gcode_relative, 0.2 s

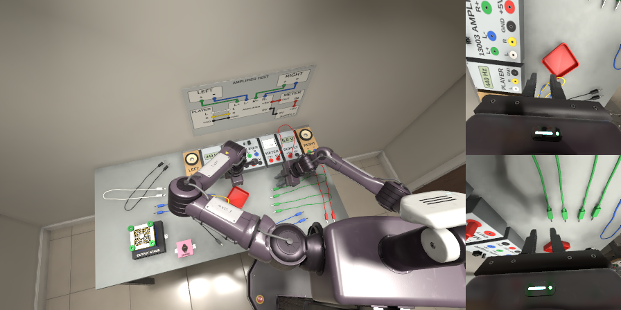R 451 146 868, -6 48 -87, -99 -12 0, 27. L 427 359 933, 4 2 -100, -96 -28 -4, 27. Base. Camera -19 360 2067, 45 1 -89, 2 -100 0

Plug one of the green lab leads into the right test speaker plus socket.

T1 G91 G1 X-9.5 Y-1.5 Z-20.8 A0.0 B0.1 C4.8 S26.8
